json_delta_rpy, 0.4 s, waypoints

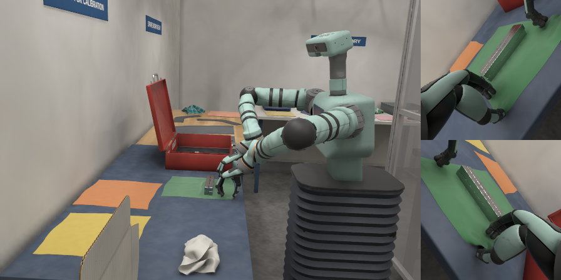R 452 4 17, 4 1 -100, 97 23 4, 31, tips 13 17 104, 18 61 105, 3 61 105. L 448 192 18, 3 -1 -100, -98 19 -3, 30, tips 13 -18 104, 17 -61 105, 3 -61 105. Base. Camera 457 1514 528, 5 -97 -23, -100 -6 4

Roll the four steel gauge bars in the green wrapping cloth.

{"right": {"position": {"x": -1.6, "y": 0.5, "z": -6.3}, "grip": 0.37, "thumb": {"thumb_x": 0.0, "thumb_y": 0.9, "thumb_z": 0.0}, "index": {"index_x": -0.1, "index_y": -0.7, "index_z": 0.0}, "middle": {"middle_x": 0.0, "middle_y": -0.9, "middle_z": 0.0}}, "left": {"position": {"x": 1.3, "y": -0.5, "z": -6.4}, "rotation": {"roll": 0.0, "pitch": -0.1, "yaw": 0.0}, "thumb": {"thumb_x": 0.0, "thumb_y": 0.4, "thumb_z": 1.0}, "index": {"index_x": 0.0, "index_y": 0.9, "index_z": 0.0}, "middle": {"middle_x": 0.0, "middle_y": -0.4, "middle_z": -0.6}}, "base": {"forward": -0.1, "left": -0.1, "turn_left": 0.0}}
